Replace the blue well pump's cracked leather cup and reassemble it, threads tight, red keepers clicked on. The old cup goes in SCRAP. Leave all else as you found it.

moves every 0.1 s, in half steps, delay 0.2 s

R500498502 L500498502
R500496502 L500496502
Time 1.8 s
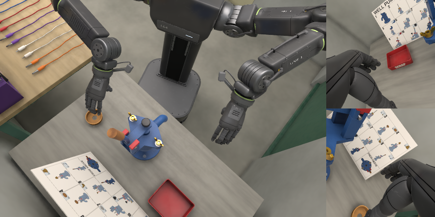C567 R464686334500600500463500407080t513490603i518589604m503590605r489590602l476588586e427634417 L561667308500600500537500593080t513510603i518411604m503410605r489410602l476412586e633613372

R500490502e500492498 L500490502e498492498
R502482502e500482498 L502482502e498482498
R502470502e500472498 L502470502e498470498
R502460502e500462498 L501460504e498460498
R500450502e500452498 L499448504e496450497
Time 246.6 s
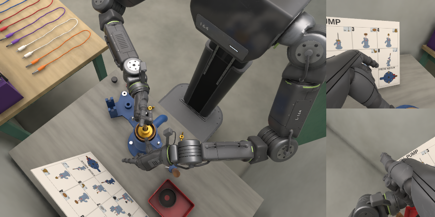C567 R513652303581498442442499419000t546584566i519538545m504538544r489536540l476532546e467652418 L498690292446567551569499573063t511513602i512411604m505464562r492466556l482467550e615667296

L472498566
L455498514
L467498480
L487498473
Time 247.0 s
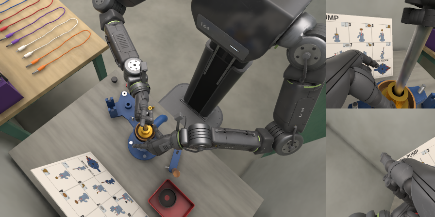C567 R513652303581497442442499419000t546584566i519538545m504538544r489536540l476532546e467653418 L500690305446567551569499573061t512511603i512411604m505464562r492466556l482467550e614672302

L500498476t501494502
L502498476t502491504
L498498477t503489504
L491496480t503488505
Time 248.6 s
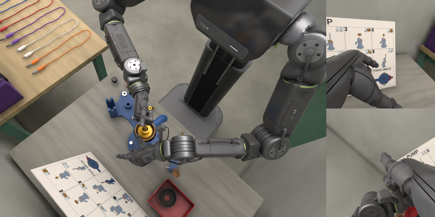C567 R512652303581497442442499419000t546584566i519538545m504538544r489536540l476532546e467652418 L490690292446567552569499572058t514508604i512411604m505464562r492466556l482467550e607668295

L557496590
L512498602e507530548
L472498564
L455498514
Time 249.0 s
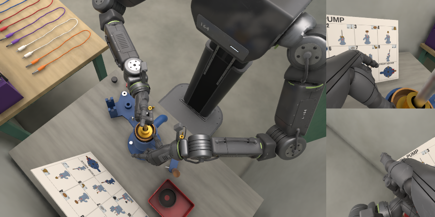C567 R513652303581498442442499419000t546584566i519538545m504538544r489536540l476532546e467653418 L503690299446567551569500573060t513510603i512411604m505464562r492466556l482467550e617670300

L467500482
L487498473
L500496476
L502496476t501492503
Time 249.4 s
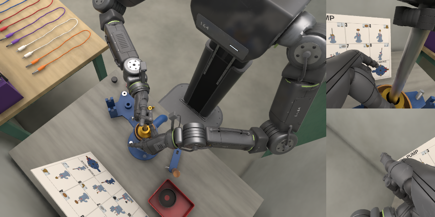C567 R512652303581497442442499419000t546584566i519538545m504538544r489536540l476532546e467653418 L497690303446567552569499573066t512516601i512411604m505464562r492466556l482467550e612671300

L498498477t502491503
L491498480t503490504
L486498485t504489504
L481498490t505488504
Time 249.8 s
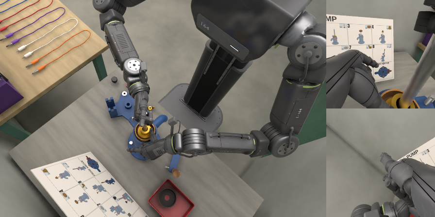C567 R513652303581498442442499419000t546584566i519538545m504538544r489536540l476532546e467652418 L497690299446567552569499572066t510516601i512411604m505464562r492466556l482467550e612669298

L478498498t506489504
L477498504t508490504
Lt510490504
Lt512491503
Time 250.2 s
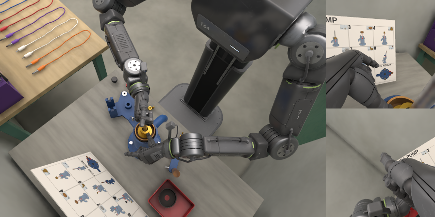C567 R513652303581498442442499419000t546584566i519538545m504538544r489536540l476532546e467652418 L495690296447567552569499572062t507512602i512411604m505464562r492466556l482467550e609668297

Lt511497501
Lt506501500
Lt499505499
Lt495508498
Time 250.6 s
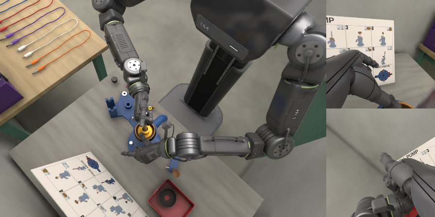C567 R513652303581498442442499419000t546584566i519538545m504538544r489536540l476532546e467652418 L492690297447567552569499572052t518502606i512411604m505464562r492466556l482467550e607669298

Lt493509497
L501498504t493510497
L498498510t494511496
L490498510t494511496
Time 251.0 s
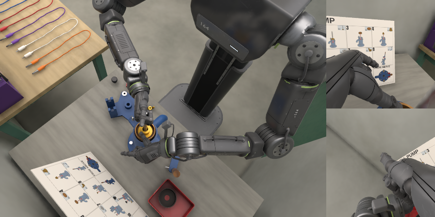C567 R513652303581498442442499418000t546584566i519538545m504538544r489536540l476532546e467652418 L492690297446567551569499573053t516504605i512411604m505464562r492466556l482467550e607669298

L477500490t495512496
L473500469t497512495
L510498457
L558498464t502499501
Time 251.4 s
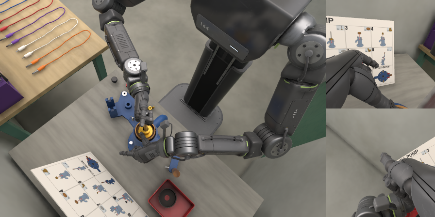C567 R513652303581498442442499419000t546584566i519538545m504538544r489536540l476532546e467652418 L490690296446567552569499573061t510512603i512411604m505464562r492466556l482467550e604669297

L591498503t503495502
L595498548t503494503
L557496590
L513496604
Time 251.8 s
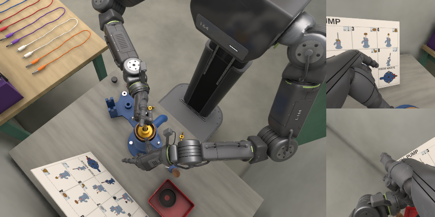C567 R513652303581498442442499419000t546584566i519538545m504538544r489536540l476532546e467652418 L498690292446567551569499573063t512513602i512411604m505464562r492466556l482467550e615667296

L472498566e470524529
L455498514
L467500480
L487498471
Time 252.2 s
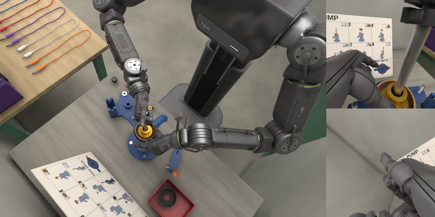C567 R513652303581498442442499419000t546584566i519538545m504538544r489536540l476532546e467652418 L500690305446567551569500573060t513511603i512411604m505464562r492466556l482467550e614672302

L501496474
L502496476t501491503
L498498479t502490504
L491498480t503489504
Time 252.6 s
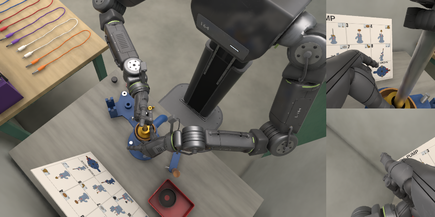C567 R513652303581498442442499419000t546584566i519538545m504538544r489536540l476532546e467652418 L497690301446567552569499572067t511517600i512411604m505464562r492466556l482467550e612670299

L486498485t504488504
L481498490t505487505
L478498498
L477498506t508490504
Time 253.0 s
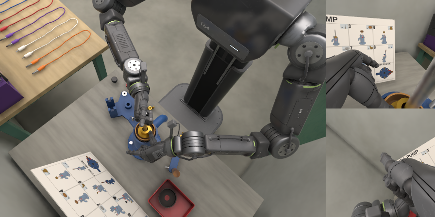C567 R513652303581498442442499419000t546584566i519538545m504538544r489536540l476532546e467652418 L496690297447567552569499572062t509513602i512411604m505464562r492466556l482467550e611669297

L475500514t509489504
L475500516t511492503
L468498496t510498501
L472496466t501505499
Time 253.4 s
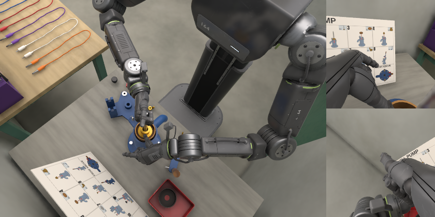C567 R513652303581498442442499419000t546584566i519538545m504538544r489536540l476532546e466652418 L492690297447567552570499572052t512502605i512411604m505464562r492466556l482467550e607669298

L510498455t496508498
L560498462t495508498
L593498503
L595498550
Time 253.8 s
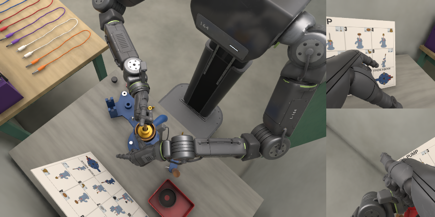C567 R512652303581498442442499419000t546584566i519538545m504538544r489536540l476532546e467652418 L490690292446567552569499572057t515507605i512411604m505464562r492466556l482467550e607667295

L557498590
L511498604
L472498564
L455498514
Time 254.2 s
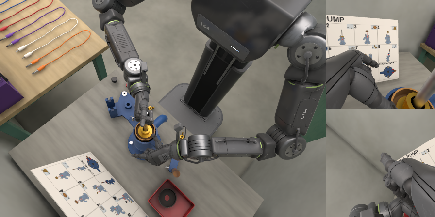C567 R513652303582498442442499419000t546584566i519538545m504538544r489536540l476532546e467652418 L503690300446567551569500573060t513510603i512411604m505464562r492466556l482467550e617670301

L467498480
L487498473
L500498476e498486477
L502498476t501493503
